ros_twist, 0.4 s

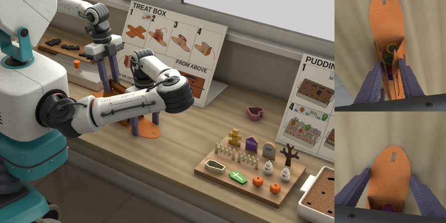R 375 -224 12, 0 0 -100, -100 8 0, 83. L 387 -57 100, -1 -20 -98, 100 -7 0, 34. Base. Camera -741 -1285 1111, 63 54 -56, 65 -76 0

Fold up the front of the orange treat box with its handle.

right_twist: {linear: {x: 0.000, y: 0.000, z: 0.000}, angular: {x: 0.00, y: 0.00, z: 0.00}}
right_gripper: {position: 0.080}
left_twist: {linear: {x: 0.000, y: 0.000, z: 0.001}, angular: {x: 0.00, y: 0.00, z: 0.00}}
left_gripper: {position: 0.012}
cmd_vel: {linear: {x: 0.000, y: 0.000}, angular: {z: 0.000}}
